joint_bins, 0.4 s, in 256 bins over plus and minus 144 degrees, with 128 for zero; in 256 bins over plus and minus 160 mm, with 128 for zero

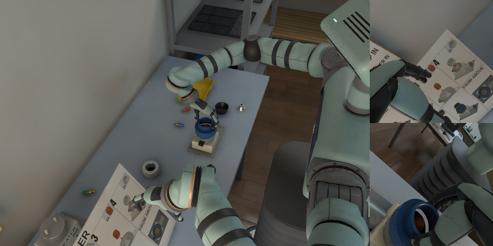R joints 73 39 -71 75 158 -130 -76, 433 -143 122, 0 0 -100, -99 11 1, 49, tips 13 8 105, 20 70 106, 5 69 105. L joints -7 110 22 132 102 -70 74, 383 327 308, 0 0 -100, -100 0 0, 81, tips 13 10 103, 18 -89 104, 3 -90 105. Torso joints 314. Base. Camera 168 637 990, 28 -63 -73, -93 -37 -4

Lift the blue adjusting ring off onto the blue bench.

131 131 129 130 129 135 137 107 128 128 128 128 128 128 128 128 128 128 128 128 128 128 128 128 255 128 128 128 128 128 128 128 128 128 128 128 128 128
